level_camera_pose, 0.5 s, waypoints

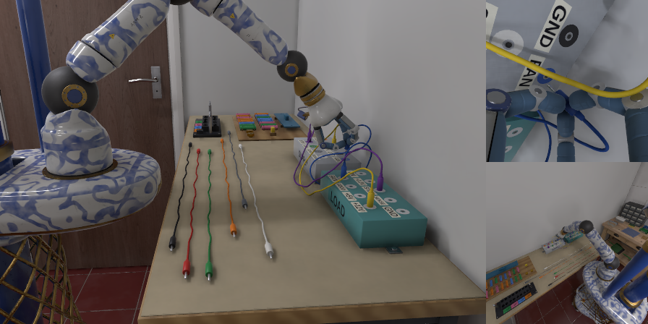R 273 267 971, 61 79 4, 78 -62 7, 8, tips 0 -11 130, 11 5 132, -12 6 132. Base. Camera 1215, 0 31 95, 100 0 0
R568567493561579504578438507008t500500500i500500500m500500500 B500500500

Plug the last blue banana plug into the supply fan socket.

R569569493562579504578438507000t500502499i492497495m508497495
